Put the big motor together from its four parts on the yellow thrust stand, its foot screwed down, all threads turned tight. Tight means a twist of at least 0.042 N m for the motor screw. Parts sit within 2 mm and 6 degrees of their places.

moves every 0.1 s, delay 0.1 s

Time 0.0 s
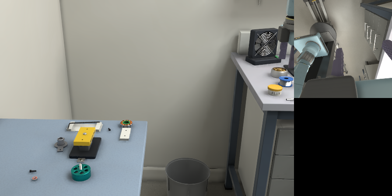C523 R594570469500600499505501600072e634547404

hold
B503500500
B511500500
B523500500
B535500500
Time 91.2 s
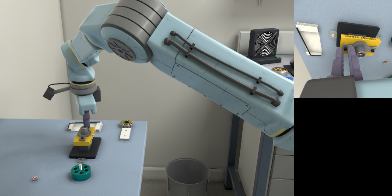C523 R456608462500600500539500408010e495527396

R498500498500441500500
R498500498500441500500
R499500498501441500500
R500499498501440500500
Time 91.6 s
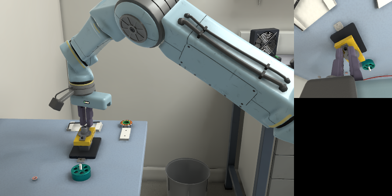C523 R456608461500600500596500473010e500522403

R501500497500440500500
R501500497500441500500
R501500498500441500500
R502499498501440500500
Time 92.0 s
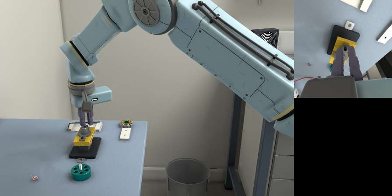C523 R456608460500600500581500559010e506518409

R502500499501441500500
R502500499500442500500
R503500500500442500500
R503500501501441500500
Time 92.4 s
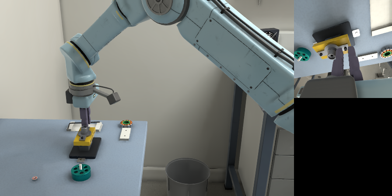C523 R457608459500600499505501600010e512516415

R502500501501441500500
R502500501500443500500
R502500502500444500500
R502501502500444500500
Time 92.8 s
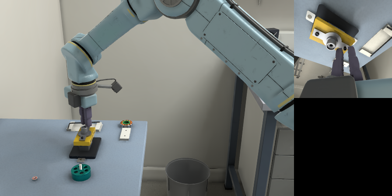C523 R458608460500600500426500567010e517515422

R501503502500443500500
R501506502500444500500
R500506502500461500500
R500503501500483500500
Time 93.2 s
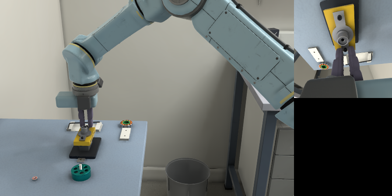C523 R458610461500600500400500492010e521517429

hold
hold
R499500499500501500490
R498500499500504500500
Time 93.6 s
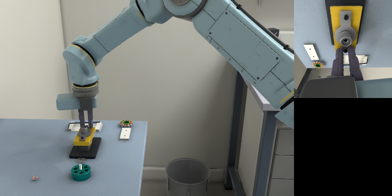C523 R458610461500600500401500484010e522518430

R499500499500523500500
R500500499499543500500
R500500498499554500500
R499500498500556500500
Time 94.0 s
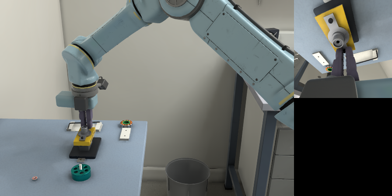C523 R458610460500600499404500527006e520518428

R499500498500557500500
R499500499500557500500e486498482
R499500499500557500500
R498500499500558499500
